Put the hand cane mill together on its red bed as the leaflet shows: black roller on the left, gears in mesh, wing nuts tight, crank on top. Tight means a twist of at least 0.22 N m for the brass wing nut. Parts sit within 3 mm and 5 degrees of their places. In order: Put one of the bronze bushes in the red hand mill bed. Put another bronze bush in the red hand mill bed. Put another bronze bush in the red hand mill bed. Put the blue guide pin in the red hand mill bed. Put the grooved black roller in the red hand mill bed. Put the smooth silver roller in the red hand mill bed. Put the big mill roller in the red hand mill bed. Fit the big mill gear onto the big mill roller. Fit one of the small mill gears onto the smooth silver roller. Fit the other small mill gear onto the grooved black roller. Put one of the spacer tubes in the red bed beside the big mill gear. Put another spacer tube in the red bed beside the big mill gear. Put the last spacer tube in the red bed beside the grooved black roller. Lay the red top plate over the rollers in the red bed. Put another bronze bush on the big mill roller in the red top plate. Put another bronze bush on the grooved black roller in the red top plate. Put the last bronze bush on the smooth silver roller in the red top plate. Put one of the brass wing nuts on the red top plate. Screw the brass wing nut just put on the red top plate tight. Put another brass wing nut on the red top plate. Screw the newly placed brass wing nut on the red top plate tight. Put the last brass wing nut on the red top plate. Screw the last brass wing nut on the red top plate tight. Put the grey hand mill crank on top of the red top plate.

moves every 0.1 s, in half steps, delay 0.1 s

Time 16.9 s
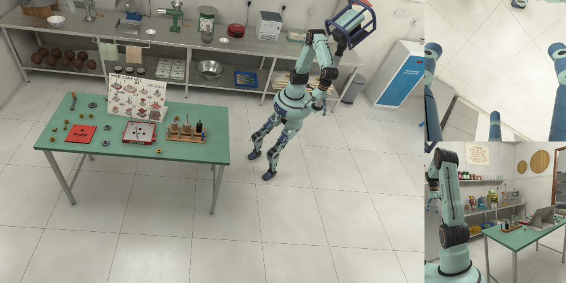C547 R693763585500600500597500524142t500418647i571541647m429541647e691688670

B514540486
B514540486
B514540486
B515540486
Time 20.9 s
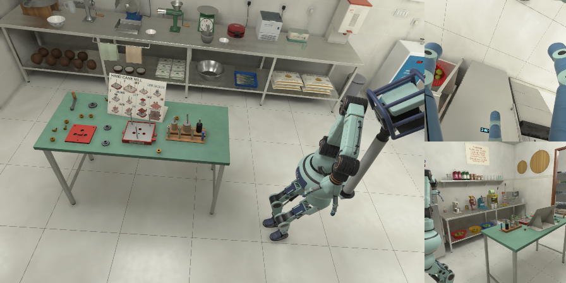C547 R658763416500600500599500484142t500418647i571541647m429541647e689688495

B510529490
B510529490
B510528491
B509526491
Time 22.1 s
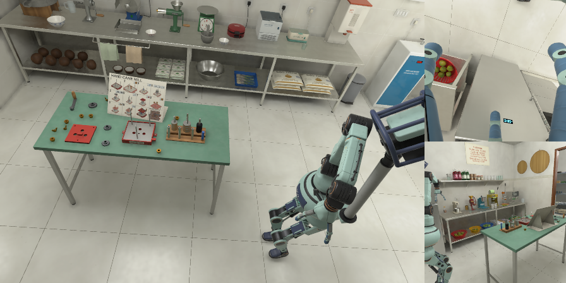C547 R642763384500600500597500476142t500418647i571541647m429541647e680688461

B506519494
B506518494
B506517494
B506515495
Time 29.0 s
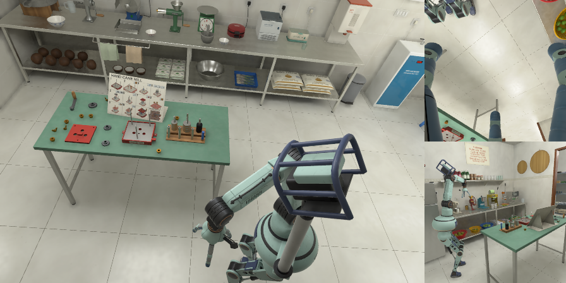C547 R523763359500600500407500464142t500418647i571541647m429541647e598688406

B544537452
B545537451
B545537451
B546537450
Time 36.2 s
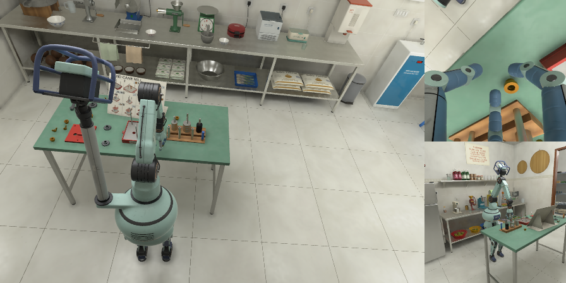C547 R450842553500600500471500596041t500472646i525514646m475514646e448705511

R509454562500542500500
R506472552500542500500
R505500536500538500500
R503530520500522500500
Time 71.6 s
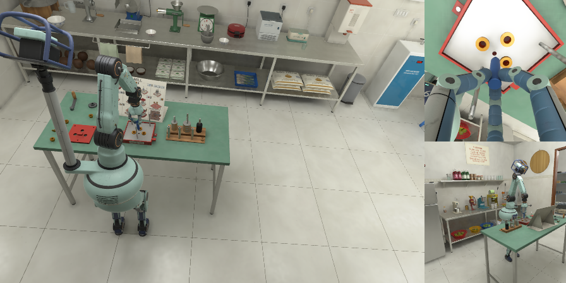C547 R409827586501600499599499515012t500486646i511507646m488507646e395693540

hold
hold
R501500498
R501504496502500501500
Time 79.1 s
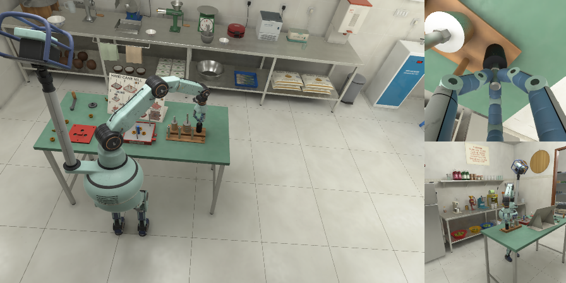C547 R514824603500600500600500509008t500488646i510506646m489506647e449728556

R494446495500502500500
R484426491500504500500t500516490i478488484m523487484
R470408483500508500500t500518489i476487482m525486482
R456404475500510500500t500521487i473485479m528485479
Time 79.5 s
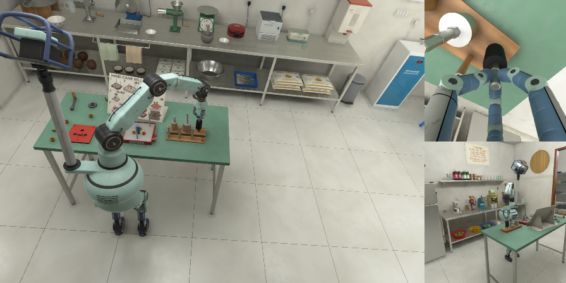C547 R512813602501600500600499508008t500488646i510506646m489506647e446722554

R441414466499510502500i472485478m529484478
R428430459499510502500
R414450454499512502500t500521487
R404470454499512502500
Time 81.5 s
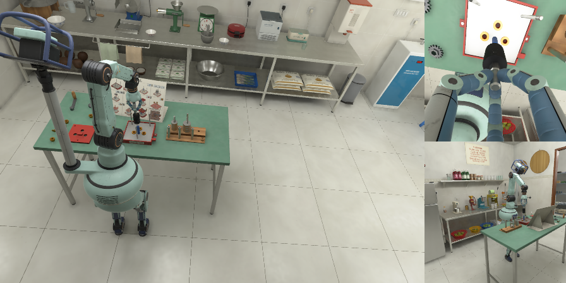C547 R406797584502600499594498467007t500489646i510506646m489506647e390686515

R478530506
R492520504
R499508502
hold
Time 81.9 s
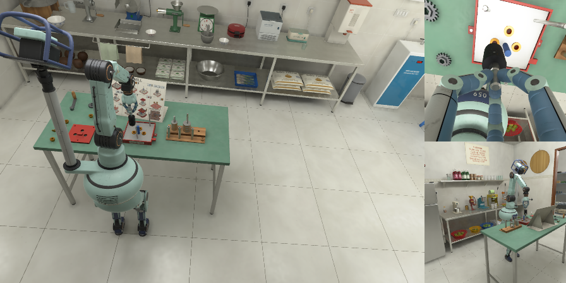C547 R400804586501600499594499465007t500489646i510506646m489506647e390686520

hold
hold
hold
hold
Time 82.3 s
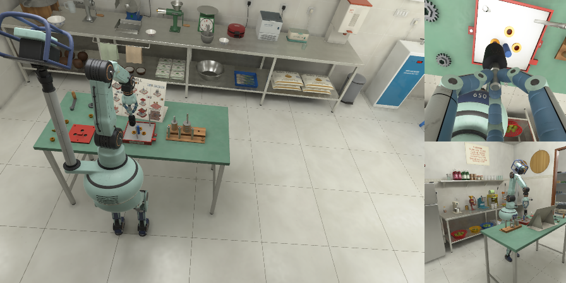C547 R400804586501600500594499465007t500489646i510506646m489506647e390686521

R500500500
hold
Ri471485477m529485477
hold
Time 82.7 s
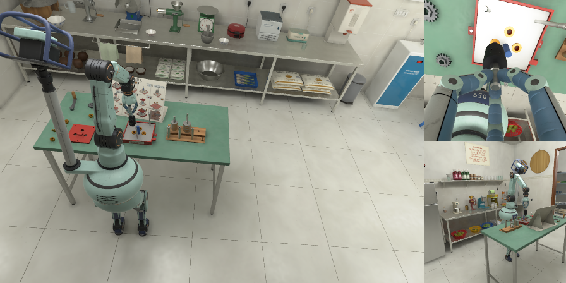C547 R400805586501600500594499465007t500489646i510506646m489506647e390686521

hold
R500508497500498500500
R502520494500496500500
R502530497
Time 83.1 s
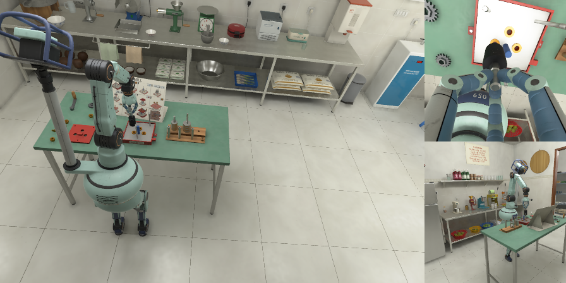C547 R400806586501600500594499465007t500489646i510506646m489506647e391687521

R501534498
R500538500
R500536500
R500526500
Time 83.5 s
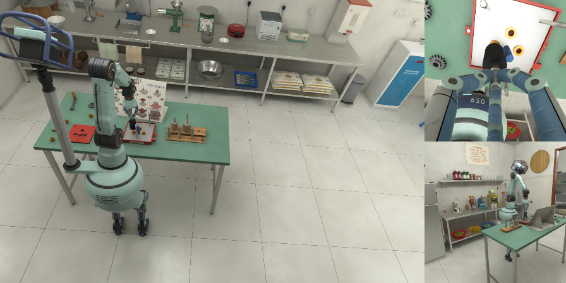C547 R401814585501600499594499466007t500489646i510506646m489506646e391688528

R500518500
R500514500
R500512497
R500512497
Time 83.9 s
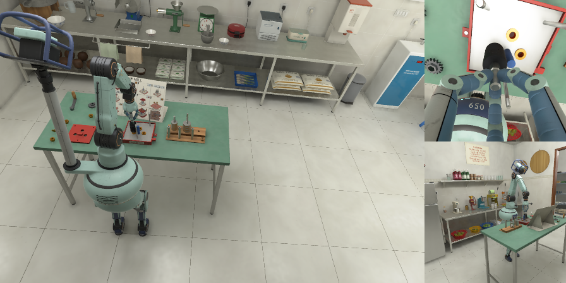C547 R401819586501600499594499466007t500489646i510506646m489506647e392689532

R500510500
R500510500
R500510500
hold
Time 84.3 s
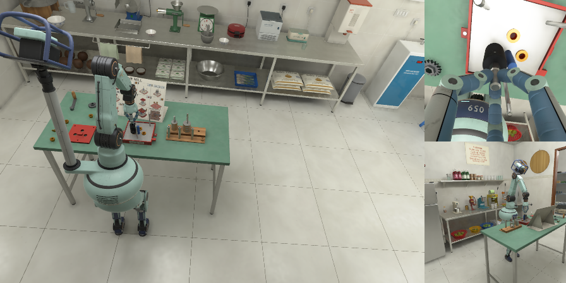C547 R401822585501600500594499466007t500489646i510506646m489506647e392690535

R500500500
hold
Rt500520488m529486478
R500502500t500516492i477489484m523489485
Rt500505498i492496496m508496496
R500500500t500499500i501500500m499500500
Rt500497500i503502500m497502500
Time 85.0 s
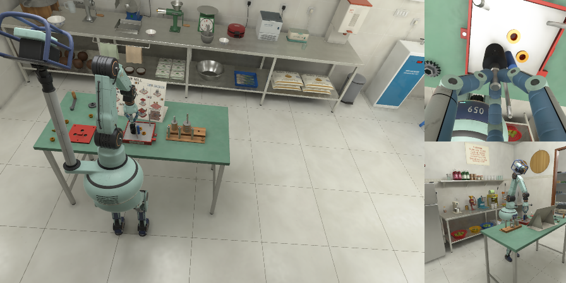C547 R401823585501600500594499466008t500488646i510506646m489506647e392690535

Rt500495500i504502500m496502500
Rt500494500i506504500m495503500
Rt500493500i505503500
R500498500t500497500i503502500m498502500
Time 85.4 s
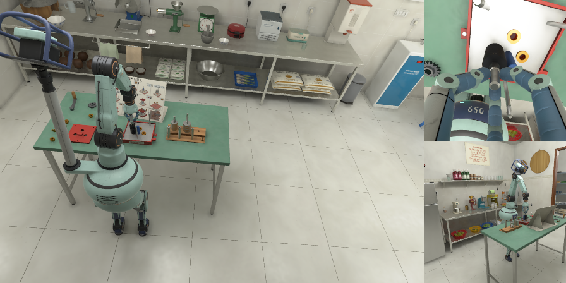C547 R401823585501600500594499466018t500483646i514508647m485508647e392691536

R500482500
R500460500t500499500i501501500m499501500
R512448501t500499500
R528446506
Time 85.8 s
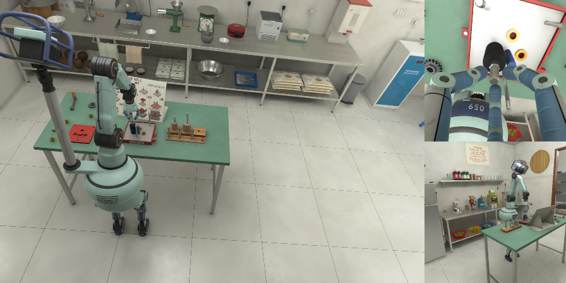C547 R401819585501600500594499466024t500479646i517510647m483510647e392689532

R557462517498504499500i501500500
R587486524
R605500530500504500500
R610502529501504498500
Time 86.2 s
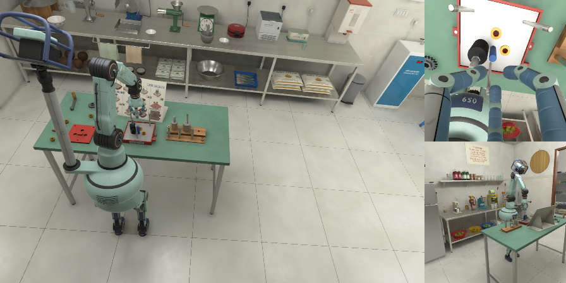C547 R413810588501600499594499465026t500479646i518511647m482510647e394689529

R613504529501504498500
R615504530501504498500
R615504530500504497500
R615504530500504497500
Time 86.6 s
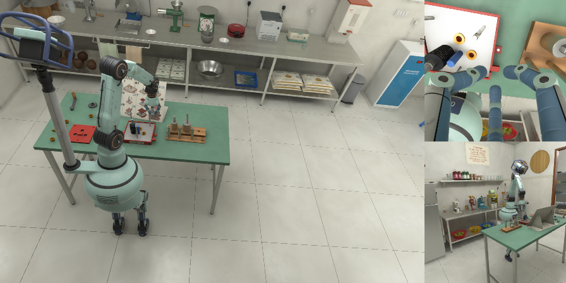C547 R437811595500600500592500462026t500479646i518511647m482510647e403693539

R609506528501504498500
R600510527501504498500
R581510522
R557508514
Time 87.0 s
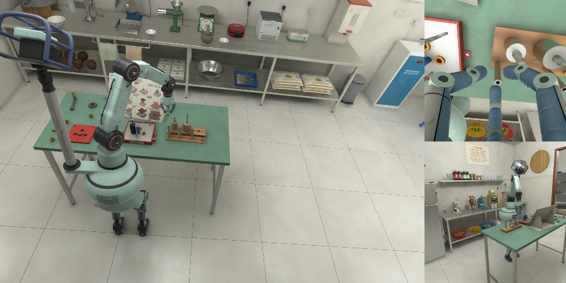C547 R461812601500600500591500459026t500479646i518511647m482510647e415700548

R531506508
hold
hold
R500500500500502500500
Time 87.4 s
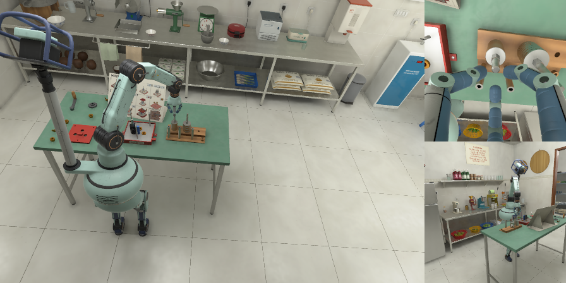C547 R469813603500600500591500459026t500479646i518511647m482510647e420703550

R500500500
R500504500
R500516500
R501528498
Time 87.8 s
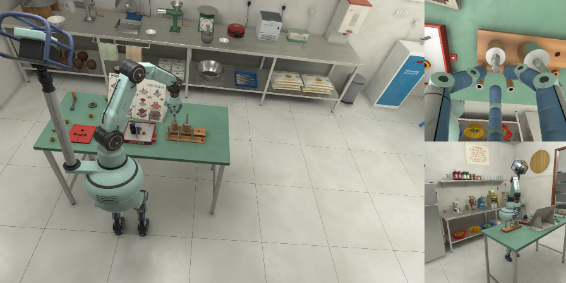C547 R469813603500600500591500458026t500479646i518511647m482510647e420703551

R503536500
R500538500t500505500i496497500m505497500
R500534500
R500524500i496498500m505497500
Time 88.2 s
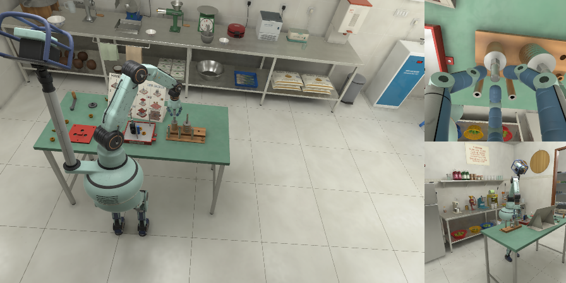C547 R469821603500600500591500458025t500479646i518510647m483510647e422706553

R500512500t500505500i495498500m505497500
Ri495498500m505497500
Rt500505500i495497500m501499499
Rt500505500i495497500
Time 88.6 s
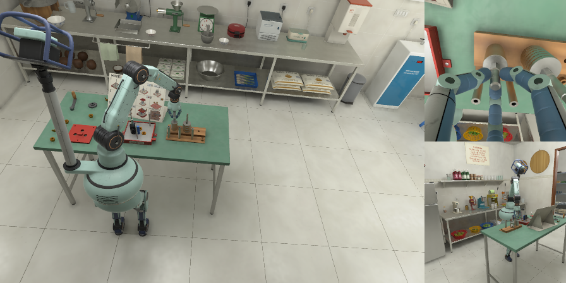C547 R469824603500600500591500458013t500486647i512507647m488507648e423707554

Rt500505497i492495495m510494494
Rt500512493i483490488m520488488
Rt500515490i480488484m524486484
Ri480489486m522487486
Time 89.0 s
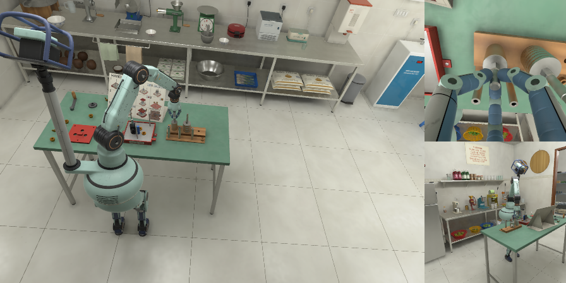C547 R469824603500600500591500458008t500488646i510506646m489506646e423707554

R500496500
R500486500
R497472500t500516491m522487485
R490454497500502500500t500518490i477488484m525486483
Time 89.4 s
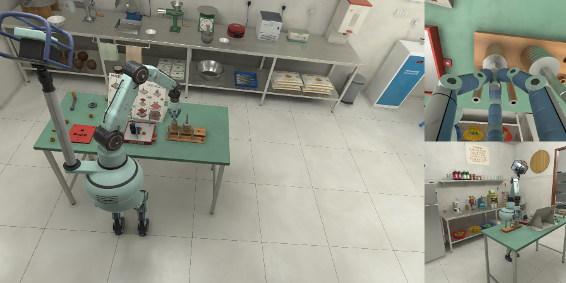C547 R469822603500600500591500458008t500488646i510505646m489506646e423707554

R479442492500506500500t500520488i475487481m527484480
R459440485500510500500t500522487i473486479m529483478
R438446479500512500500
R420458473500514500500
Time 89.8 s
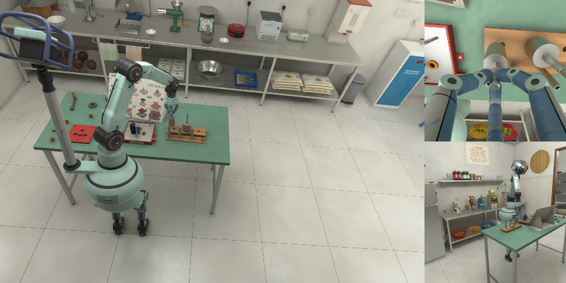C547 R462811601501600500588500453007t500488646i510505646m490506647e417701548

R408464469499516502500m528483478
R402466467499516502500
R401466466499516502500
R402468467499516502500
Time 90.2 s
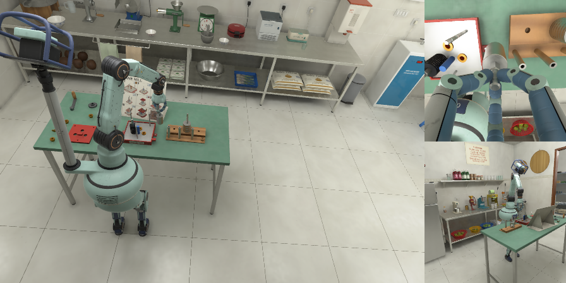C547 R442804594501600500582499443007t500488646i510505646m490506647e404692537

R408472469499516502500
R420482473499514502500
R434494478499512502500
R453512486499510502500
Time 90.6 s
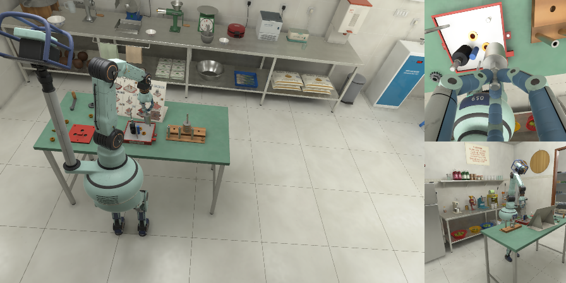C547 R423799588501600500575499434007t500488646i510505646m490506647e394687525

R472522491499508502500
R488522496
R497514498
R498506499502500501500
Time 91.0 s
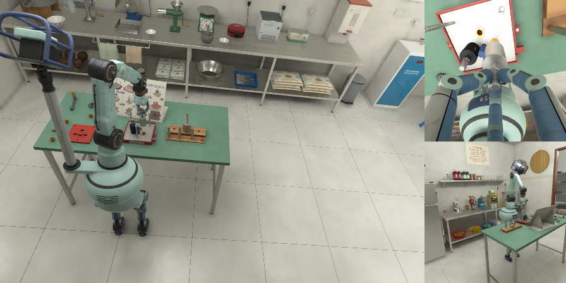C547 R418804586501600499572499431007t500488646i510505646m490506647e393687524

hold
hold
R500508497497504500500
R499520494496506499500
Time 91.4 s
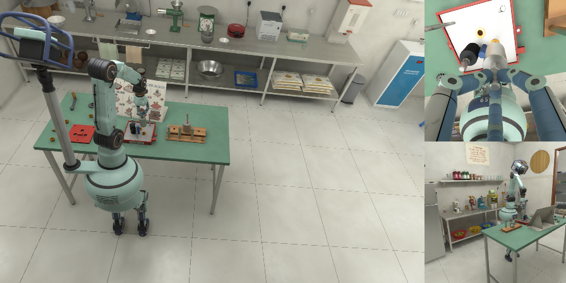C547 R418805586500600499572499430007t500488646i510505646m490506647e393687524

R499530494497504500500
R500536497
R501538498
R500534500
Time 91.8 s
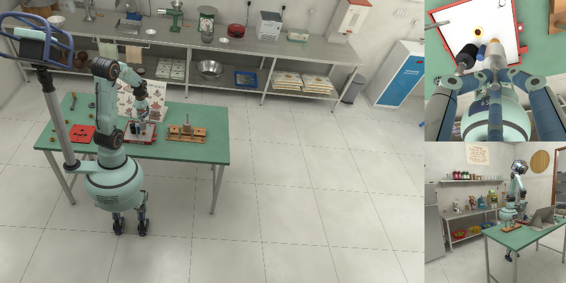C547 R417812585500600497570498429007t500488646i510505646m490506647e394688529

R500526500
R498520499i472487479m527482478
R498514499
R500512500
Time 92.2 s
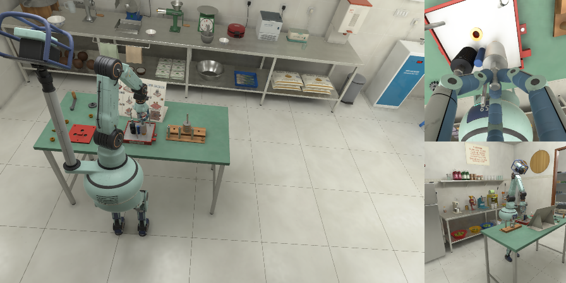C547 R417819585500600497570498429007t500488646i510506646m490506647e396690534

R500510500
R500510500
R501510498
R501510498
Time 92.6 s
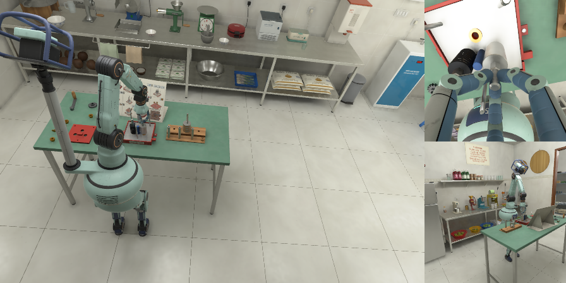C547 R417822585500600498570498429007t500488646i510506646m490506647e397691537

R500506500
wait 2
R500500500t500517490i479490485m521486485
Rt500506497i492496496m508495496
Rt500499500i501500500m499500500
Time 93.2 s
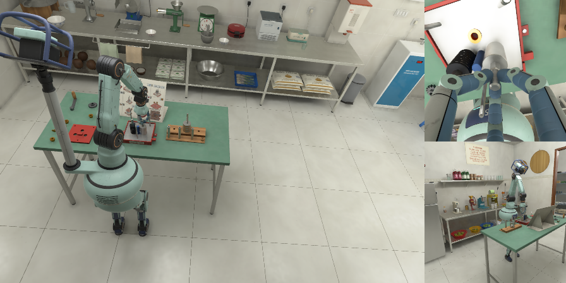C547 R417823585500600498570498429009t500487646i510506646m489506647e398692538

Rt500497500i503502500m497501500
Rt500495500i504503500m496502500
Rt500494500i505504500m494503500
Rt500494500i505504500m495503500
R500492500t500498500i503502500m497502499
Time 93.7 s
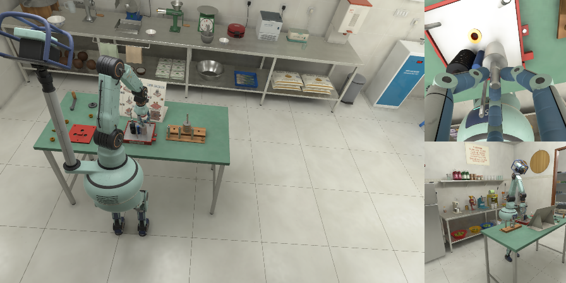C547 R417823585500600498570498429020t500481646i515509646m484509647e398692538

R500474500i501500500
R504456501500502500500i501500500
R515444503500504500500
R534446508500506500500
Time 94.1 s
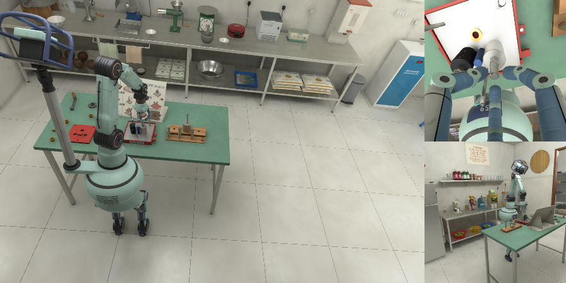C547 R418816585500600498569498428024t500480646i517510646m483510646e396690534

R565462516500508500500m500500501
R589478521500510500500t500499501
R601486525500510500500
R605488526501510498500
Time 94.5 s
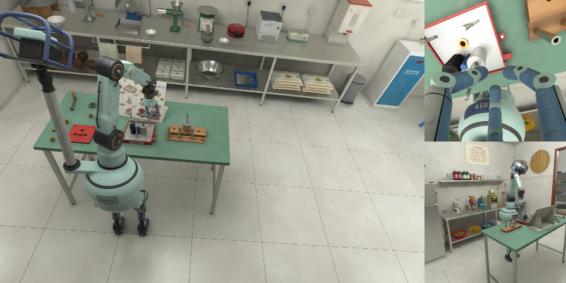C547 R433808589499600498564499424025t500480647i518510646m482510647e398690532

R607490524501512498500
R605490523500512497500
R604490524500510497500
R604490524501510498500
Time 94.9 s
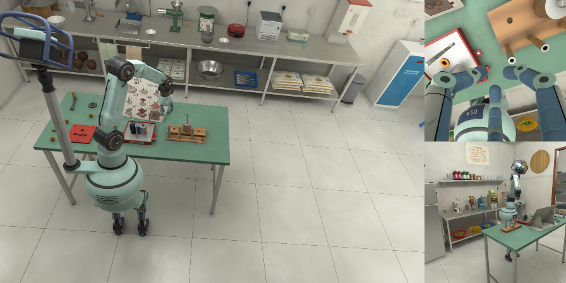C547 R457805594499600499558499418025t500479647i518510646m482510647e409694540

R605488526501510498500
R604490524501510498500
R595498523501510498500
R583504519501508498500
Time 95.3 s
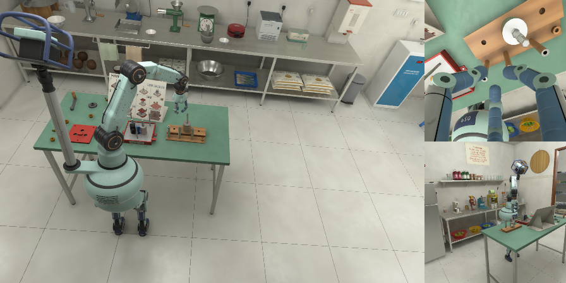C547 R480803600499600499551500414025t500479647i518510646m482510647e422702547

R559506514501506498500
R538506509
R516502505501502498500
R504500501
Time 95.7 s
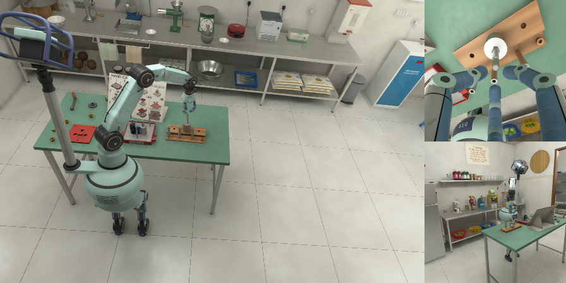C547 R492804602499600500548500412025t500479647i518510646m482510647e431709551

hold
hold
R499514502500502497500
R498528503500504497500
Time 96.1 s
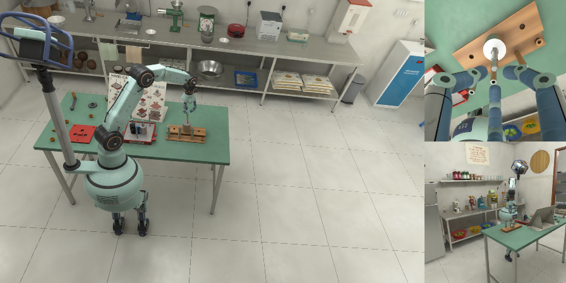C547 R492804602500600500547500412025t500479647i518510646m482510647e431709551

R498536503
R499540502500502500500t500506500i496498501m505497500
R500536500
R500526500t500506500i496497500m505497500
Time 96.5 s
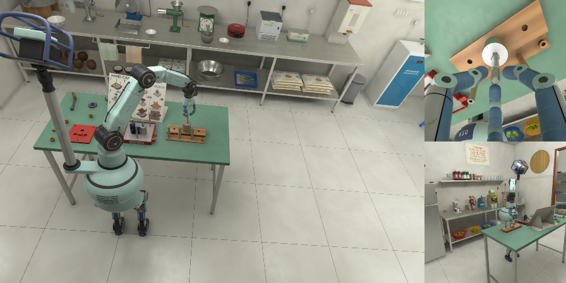C547 R491813603501600500545499411021t500482647i517510647m484509647e432711553

R500514500t500506499i494497499m506497499
Rt500506499i494497499m505497499
Rt500505500i495497500m505497500
R500500500t500501500i500499500m501500500
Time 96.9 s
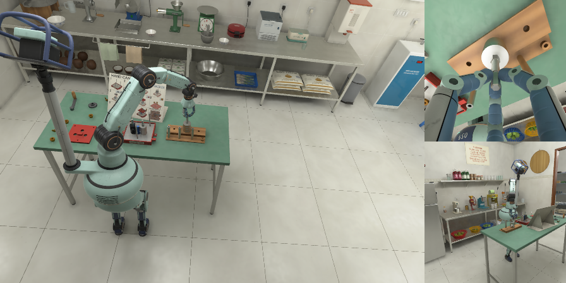C547 R491815603501600500545499411008t500488647i511507647m489506647e433712554

Rt500508495i489494493m511494493
Rt500517489i479488484m521488484
Rt500523485i472484478m528484477
Ri474485479
Rt500521487m526485479
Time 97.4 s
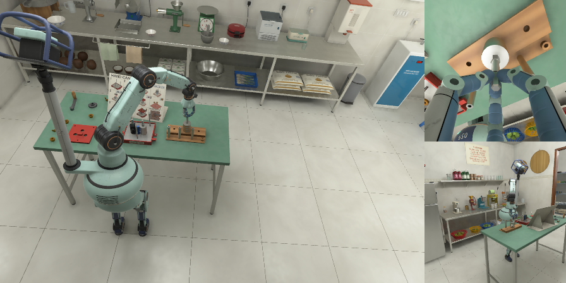C547 R491815603501600500545499411005t500490646i509506646m491505646e433712554

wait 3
R500496500
hold
hold
R500486500
R498472499
R491452498500496500500
R480432497500494500500
R458426496500490500500
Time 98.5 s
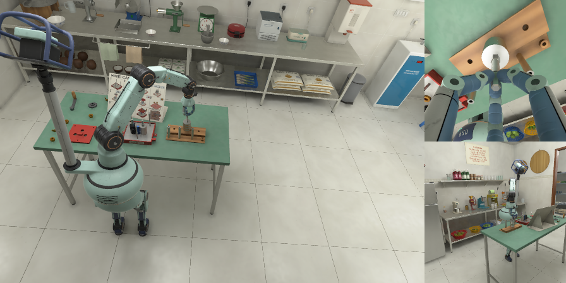C547 R491810603501600500546499411005t500490646i509506646m491505646e432710552

R436430495500486500500
R418436494500484500500
R406442493500484500500
R402446492499484502500
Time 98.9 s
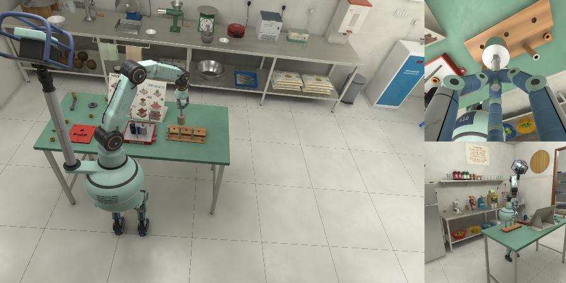C547 R478796602501600500555499416005t500490646i509506646m491505646e420700546

R399446492499484502500
R400446493499484502500
R399444492499484502500
R399446492499484502500m526484479
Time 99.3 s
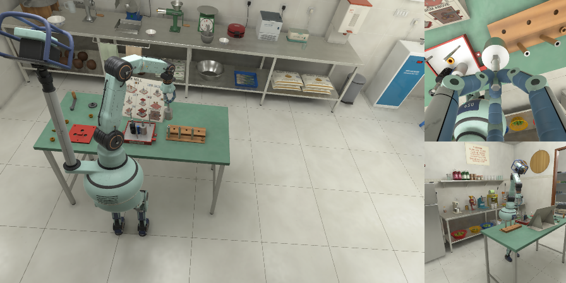C547 R456785600502600500565499424005t500490646i509506646m491505646e405692536

R399448492499484502500
R402458492499484502500
R403472493499484502500
R406498493500484503500
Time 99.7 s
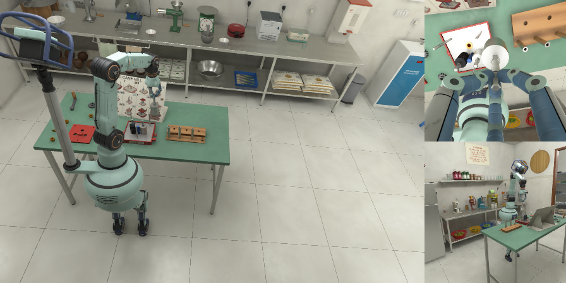C547 R434775598502600500574498432005t500490646i509506646m491505646e394687525

R412526492500484503500
R425552494500484500500
R440568498500484500500
R460568497500488503500
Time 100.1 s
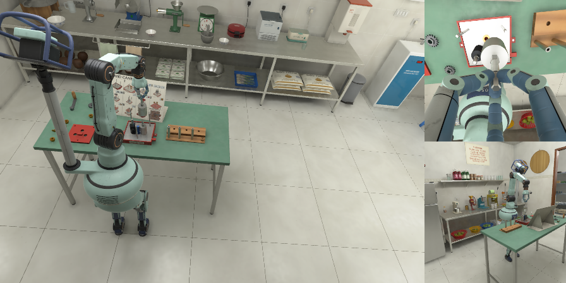C547 R415781596502600500582498442005t500490646i509506646m491505646e391686520

R477558498500492503500
R491540498
R498520499
R500506500
